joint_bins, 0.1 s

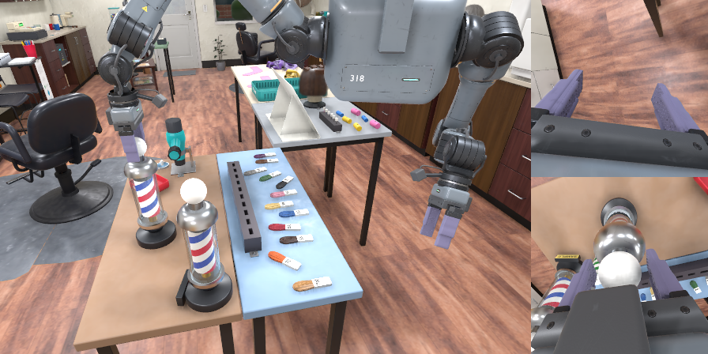R joints -15 141 -38 106 -23 34 -172, 326 -616 285, 0 0 -100, -95 -32 0, 71. L joints -30 3 -18 139 13 -82 93, 326 137 118, 42 -20 -88, -90 -5 -42, 94. Torso joints 537. Camera 1006 -120 641, -85 -19 -50, -21 98 -2

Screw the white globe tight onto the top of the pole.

128 128 128 128 128 128 128 121 128 128 128 128 128 128 128 255 128
